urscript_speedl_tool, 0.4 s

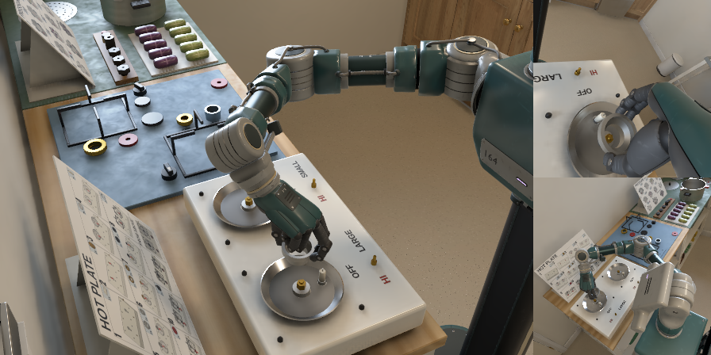R 42 738 686, 1 100 1, 89 0 -45, 50, tips 15 14 124, 24 79 125, 6 80 125, -10 43 56, -22 42 51. Base. Camera 1767, -1 65 76, 100 2 0

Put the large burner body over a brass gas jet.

speedl(in_tool([0.000, 0.001, 0.000, 0.00, 0.00, 0.00]), a=5)
rq_move(160)
set_thumb([0.000, 0.000, 0.000])
set_index([0.000, 0.000, 0.000])
set_middle([0.000, 0.000, 0.000])
set_ring([0.000, 0.000, 0.000])
set_little([0.000, 0.000, 0.000])
set_base([0.001, 0.067, 0.001])
